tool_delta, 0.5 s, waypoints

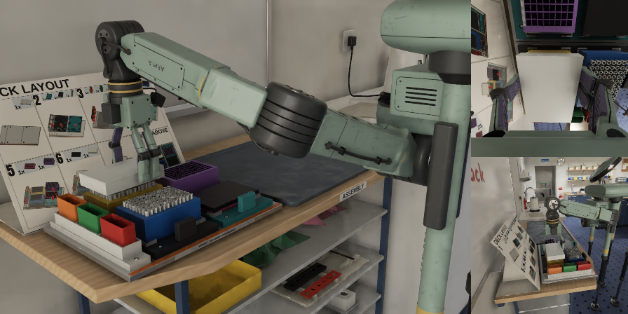R -207 298 911, 0 100 1, 73 0 -68, 88. Base. Camera 403, -1 29 96, 100 2 0

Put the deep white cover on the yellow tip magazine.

R499498513500499500490
